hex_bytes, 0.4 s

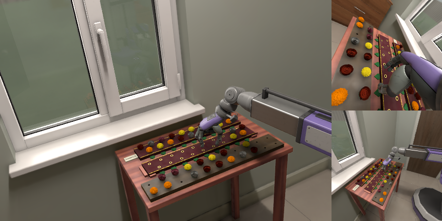R 94 738 1105, 0 100 0, -100 0 9, 46, tips 15 17 122, 24 78 123, 7 78 123, -8 31 77, -18 32 69. Camera 804, -5 46 89, 99 12 0

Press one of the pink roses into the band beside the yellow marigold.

B08B1D80180080080082A800800800800800800800800800800800800800800800
